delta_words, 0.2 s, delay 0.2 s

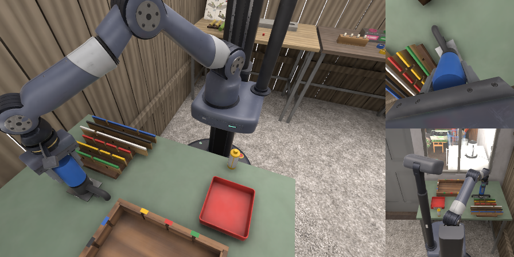R -365 480 287, 0 100 0, -53 0 -85, 55. Base. Camera 590, 0 72 69, 100 0 0

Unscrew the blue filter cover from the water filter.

R right 1 up 3 near 1 ccw 55 close 10 B500500500
